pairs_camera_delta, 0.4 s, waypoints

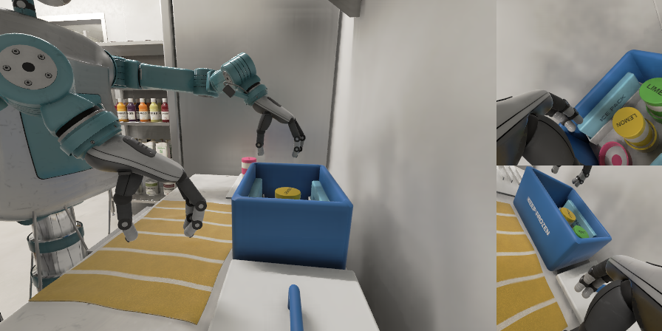R -125 89 331, 0 97 25, 96 -7 27, 61, tips 15 9 124, 21 85 126, 4 86 125. L 76 -36 588, 0 97 25, -98 -5 21, 70, tips 15 -4 125, 22 -89 125, 4 -89 125. Base. Camera 292, 0 -97 -24

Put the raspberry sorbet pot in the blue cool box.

R: position x=+0 y=+0 z=+0 grip=+1 thumb thumb_x=+0 thumb_y=+0 thumb_z=+0 index index_x=+0 index_y=-1 index_z=+0 middle middle_x=+0 middle_y=+0 middle_z=+0 | L: position x=-39 y=-35 z=+146 rotation rx=+0.1 ry=-1.8 rz=+0.1 grip=+1 thumb thumb_x=+0 thumb_y=+1 thumb_z=+0 index index_x=+0 index_y=+0 index_z=+0 middle middle_x=+0 middle_y=+0 middle_z=+0 | base forward=+0 left=+0 turn_left=+0.0
